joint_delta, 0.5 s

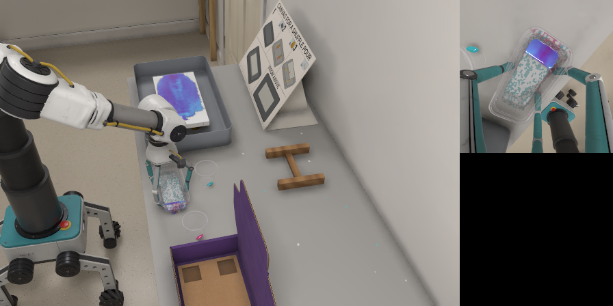R joints 70 55 -109 78 -95 54 21, 488 -349 15, 0 0 -100, -99 -10 0, 75, tips 0 -55 200, 31 23 200, -31 23 199. Torso joints 526. Base. Camera 491 -1323 1044, 14 73 -67, 98 -19 0

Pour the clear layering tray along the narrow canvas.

R500500500501499500501498t500500500i500500500m499500500 B500500500
